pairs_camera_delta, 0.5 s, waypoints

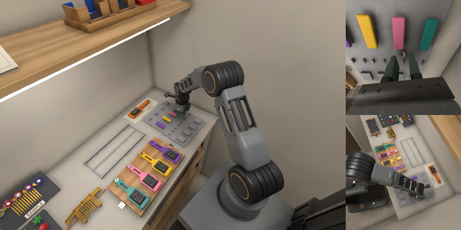R 47 -5 982, -1 67 74, 42 -67 61, 25. Base. Camera 759, 1 -68 -73

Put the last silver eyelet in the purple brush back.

position x=-1 y=+12 z=+12 rotation rx=+0.1 ry=+0.0 rz=+0.0
